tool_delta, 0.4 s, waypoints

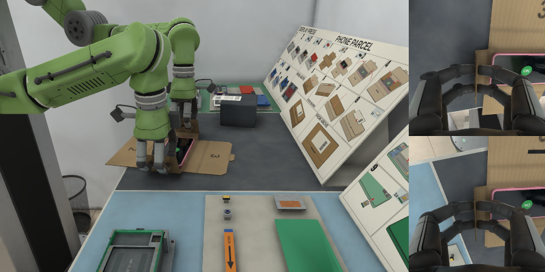R -101 314 516, 2 100 10, 18 -10 98, 0, tips 19 -10 129, 18 5 128, -18 5 129, -18 -10 129. L -62 315 723, -2 100 -10, -18 -10 -98, 0, tips 18 6 129, 18 -9 129, -18 -9 129, -18 6 129. Base. Camera 1160, -1 42 91, 100 2 0

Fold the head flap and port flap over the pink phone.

R501501498500500500512t500492500i500509500m500509500r500493500 L499501498500500500510t500508500i500493500m500493500r500508500 B500500500
